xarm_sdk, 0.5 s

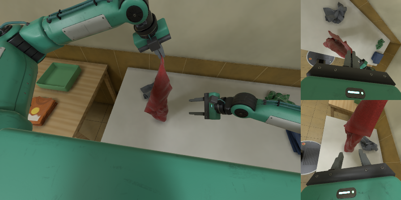R 462 -142 1140, 26 68 -68, 89 10 44, 50. L 546 31 1357, 26 -35 -90, 24 -88 41, 3. Base. Head 9 57. Camera 125 9 1689, 53 8 -84, 15 -99 0
right.set_servo_cartesian([462.3, -142.1, 1139.6, 147.4, -35.7, 116.9])
right.set_gripper_position(388)
left.set_servo_cartesian([546.4, 31.4, 1357.1, 155.4, -8.6, 18.9])
left.set_gripper_position(22)
base.move(0.0, 0.0, 0.0)
head.move(8.5, 57.3)

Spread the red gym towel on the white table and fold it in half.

right.set_servo_cartesian([475.9, -130.0, 1148.0, 154.7, -44.5, 109.1])
left.set_servo_cartesian([548.6, 34.8, 1356.9, 155.6, -9.0, 4.2])
left.set_gripper_position(29)
base.move(0.0, -0.1, 0.0)
head.move(8.4, 57.3)
